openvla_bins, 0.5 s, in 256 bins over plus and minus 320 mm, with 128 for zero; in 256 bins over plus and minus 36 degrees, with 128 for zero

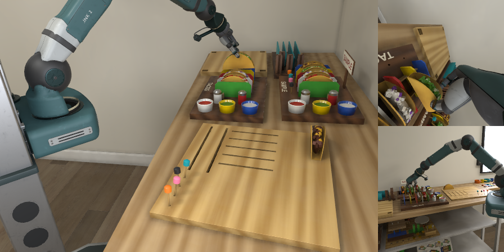R 192 -289 1257, 59 77 23, 23 -43 88, 18, tips 14 24 124, 15 69 125, 6 43 69. Base. Camera 495, -6 -88 -46

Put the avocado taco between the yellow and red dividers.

128 130 129 128 128 128 8 128 128 128 128 128 128 128 128 128 128 128 128
